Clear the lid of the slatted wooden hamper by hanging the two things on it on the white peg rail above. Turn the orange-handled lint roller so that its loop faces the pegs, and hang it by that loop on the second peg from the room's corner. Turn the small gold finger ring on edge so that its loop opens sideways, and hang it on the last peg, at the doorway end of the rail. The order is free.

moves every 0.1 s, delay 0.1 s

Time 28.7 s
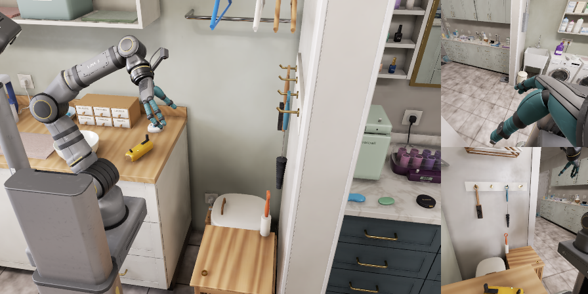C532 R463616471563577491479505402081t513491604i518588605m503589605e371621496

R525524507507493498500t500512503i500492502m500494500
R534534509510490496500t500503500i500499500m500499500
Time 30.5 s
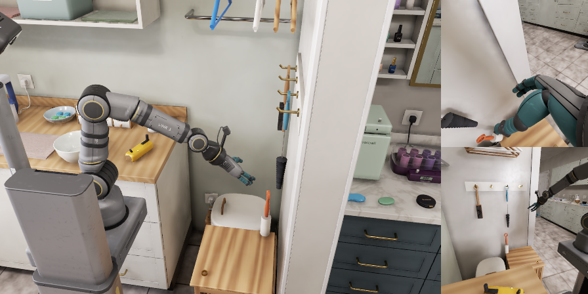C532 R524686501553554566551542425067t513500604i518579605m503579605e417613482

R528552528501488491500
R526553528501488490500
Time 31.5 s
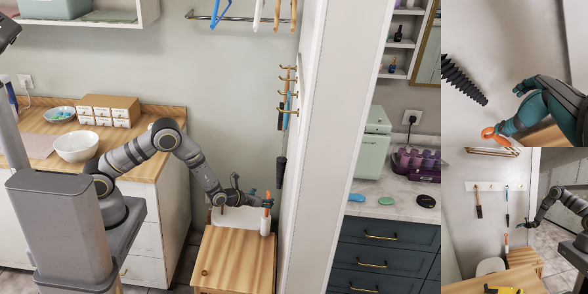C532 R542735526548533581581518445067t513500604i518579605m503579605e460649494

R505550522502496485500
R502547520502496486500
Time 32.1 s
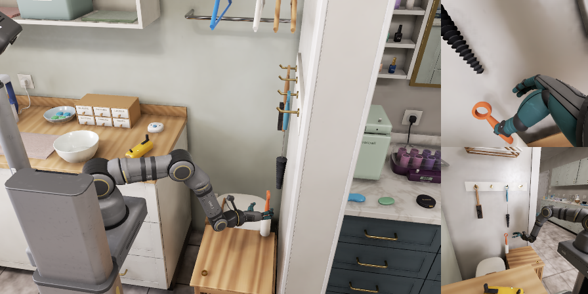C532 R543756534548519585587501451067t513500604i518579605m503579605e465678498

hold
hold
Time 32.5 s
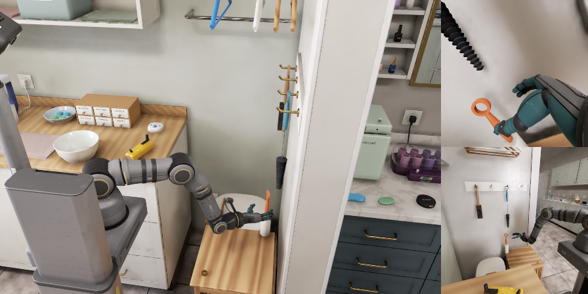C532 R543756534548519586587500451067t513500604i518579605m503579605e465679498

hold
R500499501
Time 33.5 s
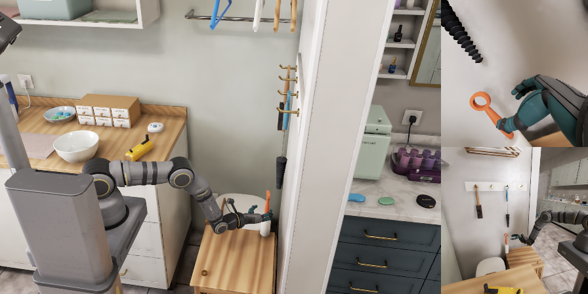C532 R545763539550519585586500449046t513510605i518569606m503568605e464688500

R507522522500502501500t501515498i500491499m500495499
R508516520t500502500i500496500m500497500
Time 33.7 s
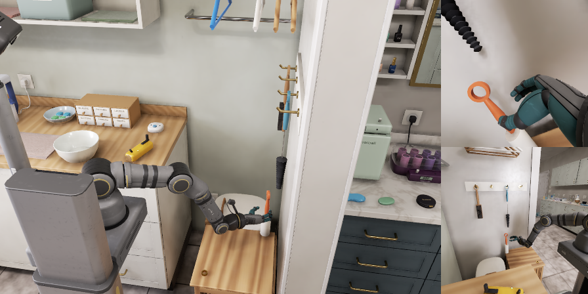C532 R546767543551519584586500448042t513513604i518567605m503568605e462694501

R509511518t499500500i500498500m500498500
R509507516t501511498i500491499m500494499
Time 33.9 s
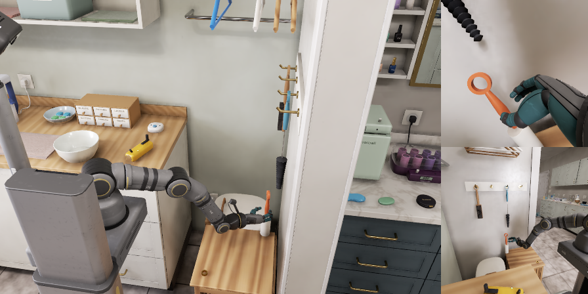C532 R548769547551519584585501448035t513516604i518563605m504564605e460699502

R508504515t500499500i500499500m500499500
R506502512i500501500
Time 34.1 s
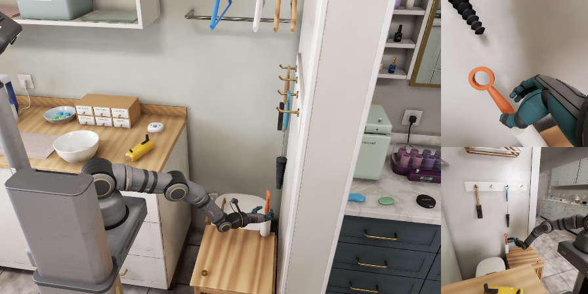C532 R549770549551519584585501448026t513521604i518559605m504562605e458703503

R505501508
R502501504
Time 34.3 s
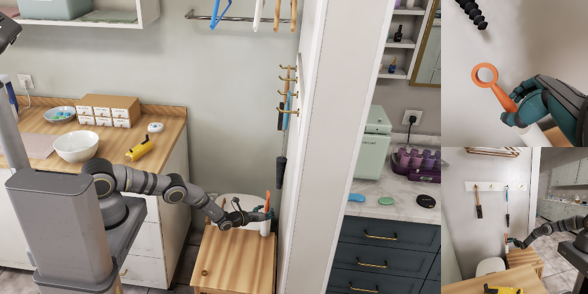C532 R550771551551519584585501448034t513517604i518563605m504563605e457706503

hold
hold
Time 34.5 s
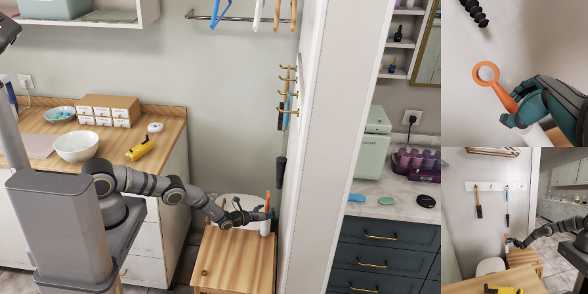C532 R551771551551519584585501448035t513516604i518563605m504563605e456707503

hold
Rt500504500i500495500m500495500
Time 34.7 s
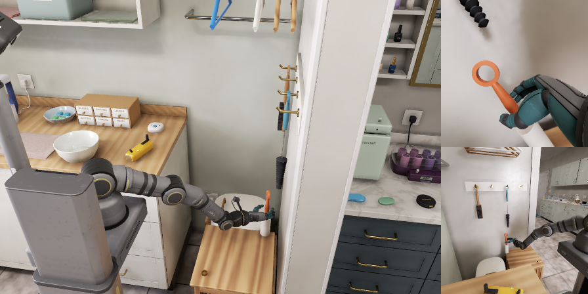C532 R551771551551519584585501448035t513516604i518563605m504563605e456707503

hold
Rt500504500i500495500m500495500
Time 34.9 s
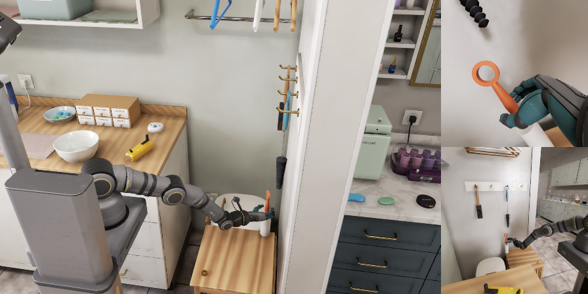C532 R551771551551519584585501448030t513518604i518560605m504560605e456707503

Rt500504500i500495500m500495500
Ri500495500m500495500
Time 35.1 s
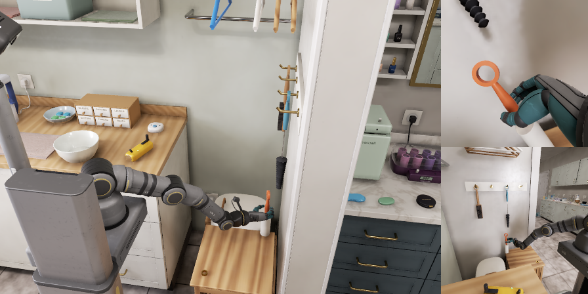C532 R551771551551519584585501448026t513520604i518558605m504558605e456707503

Rt500503500i500495500m500495500
Rt500504500i500495500m500495500
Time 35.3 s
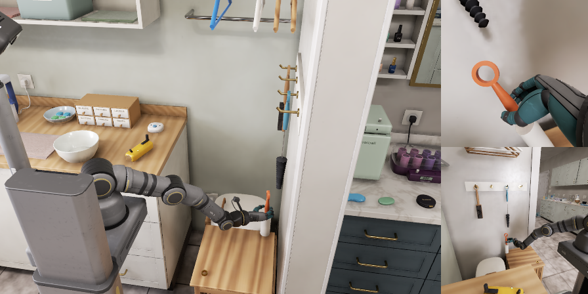C532 R551771551551519584585501448021t513521604i518555605m504554605e456707503

Rt500504500i500495500m500495500
Rt500499500i500495500m500499500
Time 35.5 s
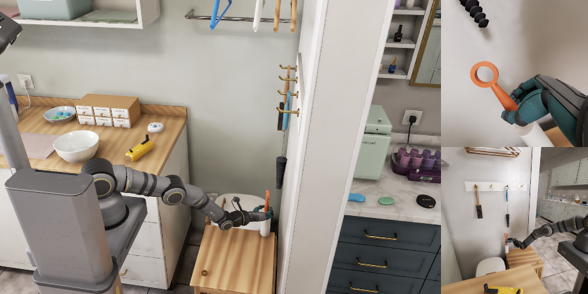C532 R551771551551519584585501448018t513522605i518553606m504553606e456707503

Rt500502499i500498499m500499499
Rt500507498i500497498m500498498
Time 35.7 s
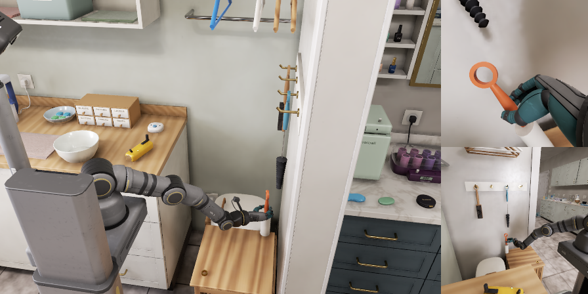C532 R551771551551519584585501448019t513521605i518551606m504552606e456707503

Rt501513497i500495498m500497498
R500498501
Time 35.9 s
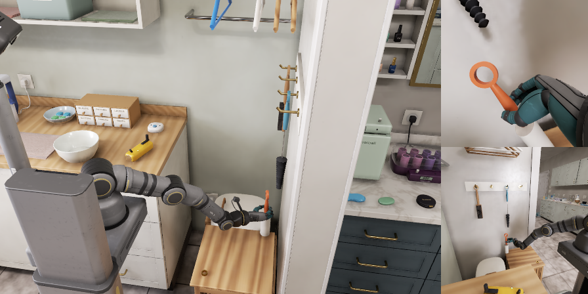C532 R551771551551519584585501448017t513523604i518551605m503552605e456707503

R500494501m500496499
R501487501i499494498
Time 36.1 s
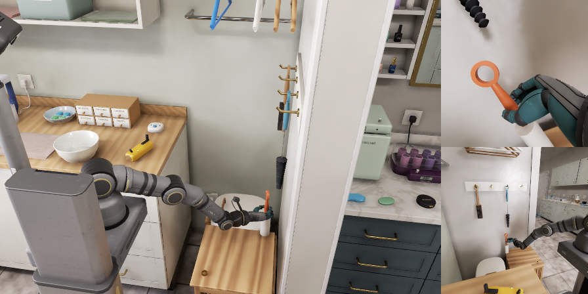C532 R551770552551519584585501448016t513524604i518552605m503553605e457706503

R500480500i499493498
R500477500
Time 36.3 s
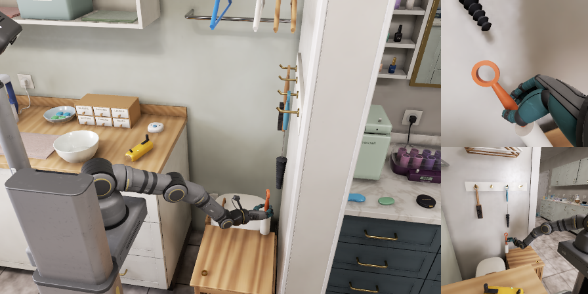C532 R551767552551519584585501448016t513524604i518552605m503552605e459701504

R500478500
R500484500
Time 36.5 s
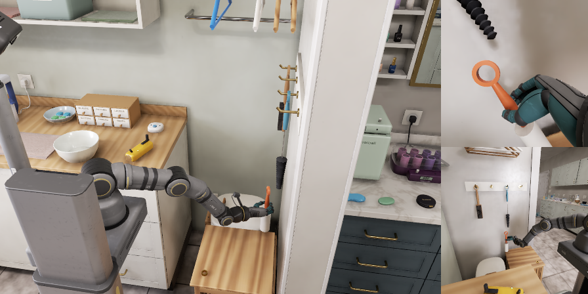C532 R551763552551519584585501448016t513524604i518551605m503552605e461695504

hold
hold
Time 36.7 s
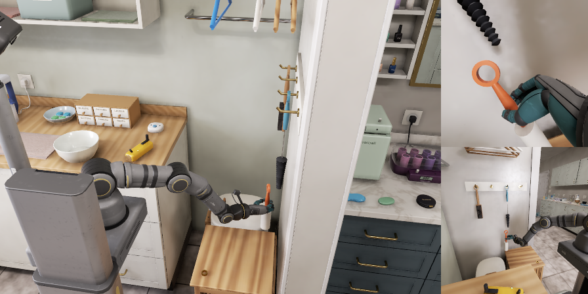C532 R551761551551519584585501448016t513524604i518551605m503552605e461693504

hold
R496491509500501500500
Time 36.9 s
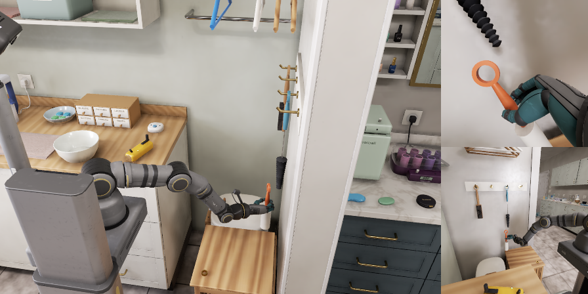C532 R551761551551519584585501448016t513524604i518551605m503552605e461693504

R492481518500503500500
R489466529500505500500
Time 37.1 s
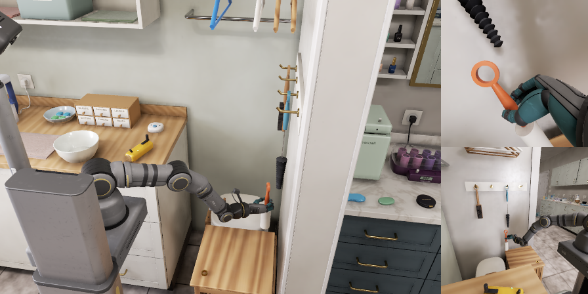C532 R550758554552519583585501447016t513524604i518551605m503552605e462689506

R487457534499507500500
R488448535499507500500
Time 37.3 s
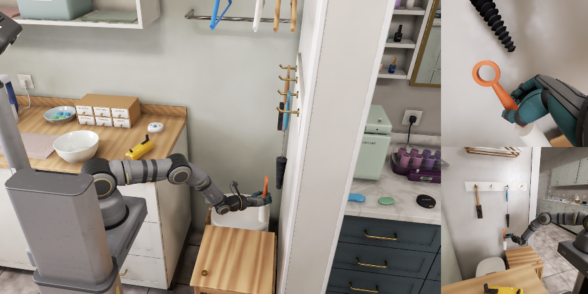C532 R548751560556519581582501443016t513524604i518551605m503552605e461682509

R489443532499505501500
R493439527499503501500
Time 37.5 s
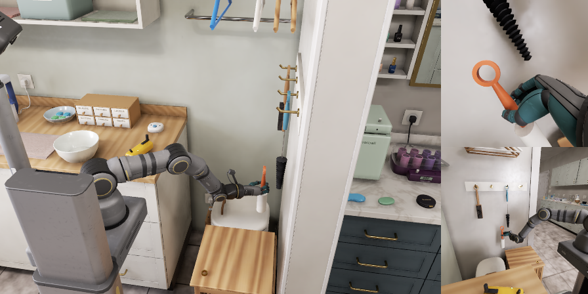C532 R546741566559520578580501440016t513524604i518551605m503552605e460674511

R495437523499502500500
R497436519500502500500
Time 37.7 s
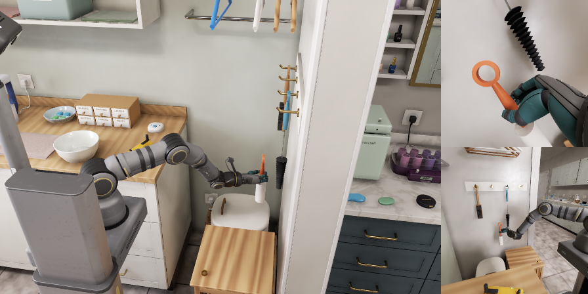C532 R545730570560521577579500439016t513524604i518551605m503552605e458665512

R498435516
R499435513500501501500
